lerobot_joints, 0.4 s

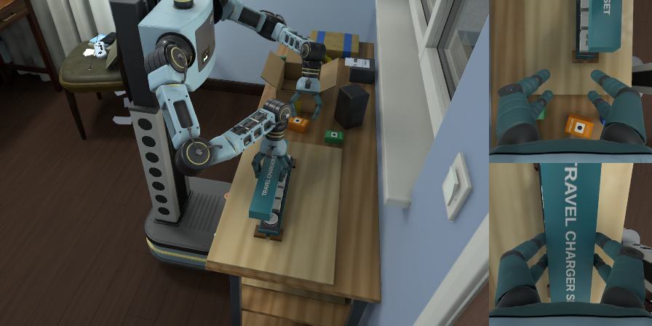R joints 33 47 -55 117 45 -108 -125, 384 -236 114, -1 -25 -97, -100 0 0, 60, tips 19 -38 131, 19 39 131, -19 38 131, -19 -38 131. L joints 52 33 -61 100 -105 76 -125, 463 20 181, 1 -48 -88, -100 1 -1, 57, tips 19 37 131, 19 -37 131, -19 -37 131, -19 37 131. Torso joints 691. Base. Camera 500 -1156 1045, -16 71 -69, 98 22 0
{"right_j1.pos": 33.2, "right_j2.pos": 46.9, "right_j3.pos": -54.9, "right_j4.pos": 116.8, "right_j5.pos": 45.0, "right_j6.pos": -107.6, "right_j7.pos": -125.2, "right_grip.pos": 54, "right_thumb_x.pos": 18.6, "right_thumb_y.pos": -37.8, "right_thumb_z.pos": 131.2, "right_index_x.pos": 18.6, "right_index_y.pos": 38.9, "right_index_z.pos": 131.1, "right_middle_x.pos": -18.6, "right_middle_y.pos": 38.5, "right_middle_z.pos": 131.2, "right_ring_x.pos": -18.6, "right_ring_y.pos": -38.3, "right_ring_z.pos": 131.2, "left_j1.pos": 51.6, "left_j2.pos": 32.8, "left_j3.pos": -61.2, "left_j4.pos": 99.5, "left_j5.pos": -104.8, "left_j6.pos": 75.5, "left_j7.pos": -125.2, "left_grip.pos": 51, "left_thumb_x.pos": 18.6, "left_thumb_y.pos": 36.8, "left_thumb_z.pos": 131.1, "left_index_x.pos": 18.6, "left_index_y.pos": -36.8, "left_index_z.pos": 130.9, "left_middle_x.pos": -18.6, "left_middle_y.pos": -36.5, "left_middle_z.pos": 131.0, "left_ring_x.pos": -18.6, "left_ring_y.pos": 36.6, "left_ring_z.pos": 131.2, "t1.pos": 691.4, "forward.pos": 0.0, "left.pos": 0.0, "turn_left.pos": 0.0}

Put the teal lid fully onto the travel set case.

{"right_j1.pos": 35.5, "right_j2.pos": 44.2, "right_j3.pos": -55.8, "right_j4.pos": 109.8, "right_j5.pos": 43.8, "right_j6.pos": -104.9, "right_j7.pos": -129.1, "right_grip.pos": 40, "right_thumb_x.pos": 18.6, "right_thumb_y.pos": -32.2, "right_thumb_z.pos": 130.1, "right_index_x.pos": 18.6, "right_index_y.pos": 30.4, "right_index_z.pos": 130.1, "right_middle_x.pos": -18.6, "right_middle_y.pos": 30.6, "right_middle_z.pos": 131.1, "right_ring_x.pos": -18.6, "right_ring_y.pos": -31.0, "right_ring_z.pos": 131.0, "left_j1.pos": 51.5, "left_j2.pos": 32.8, "left_j3.pos": -61.2, "left_j4.pos": 99.7, "left_j5.pos": -104.8, "left_j6.pos": 75.5, "left_j7.pos": -125.2, "left_grip.pos": 51, "left_thumb_x.pos": 18.6, "left_thumb_y.pos": 37.3, "left_thumb_z.pos": 131.1, "left_index_x.pos": 18.6, "left_index_y.pos": -37.1, "left_index_z.pos": 130.9, "left_middle_x.pos": -18.6, "left_middle_y.pos": -36.4, "left_middle_z.pos": 131.3, "left_ring_x.pos": -18.6, "left_ring_y.pos": 36.9, "left_ring_z.pos": 131.2, "t1.pos": 691.4, "forward.pos": 0.0, "left.pos": -0.1, "turn_left.pos": 0.0}
